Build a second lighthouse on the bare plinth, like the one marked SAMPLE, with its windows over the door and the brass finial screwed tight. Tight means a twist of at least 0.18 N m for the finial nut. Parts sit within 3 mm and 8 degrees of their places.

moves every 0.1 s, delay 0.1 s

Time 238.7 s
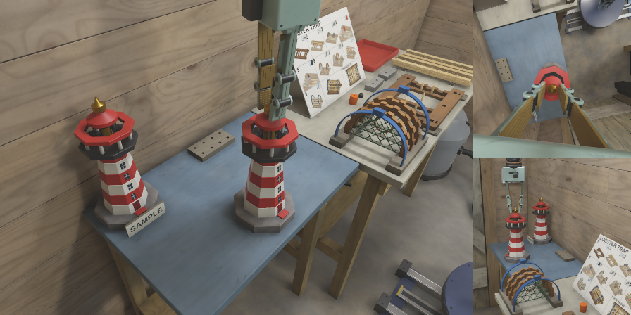C541 R518589395500600500550500413037e624451390

R500500500500458500500
R500500501500458500500
R500500500500459500500
R500500500500459500500
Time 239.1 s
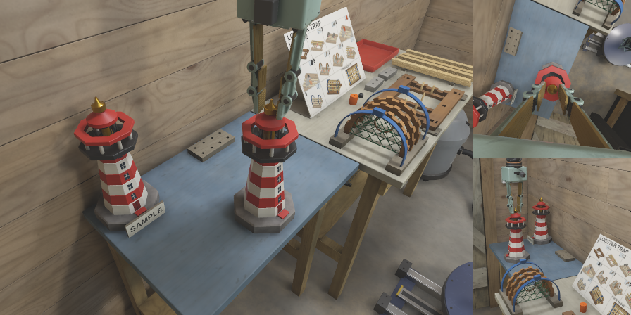C541 R518589395500600500590500457037e624451390

R500500500500458500500
R500500500500458500500
R500500500501458500500
R500500500501458500500
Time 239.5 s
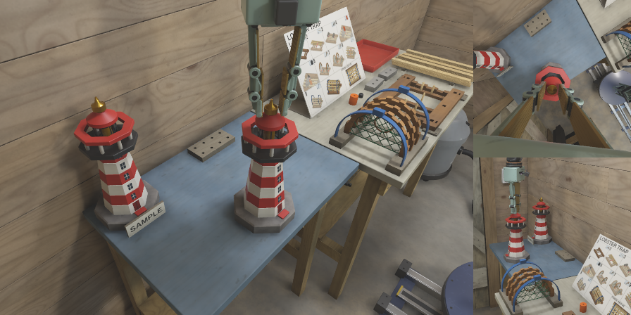C541 R518589395500600500599500516037e624451390

R500500500500458500500
R500500500500458499500
R500500500500460500500
R500500500500472500500
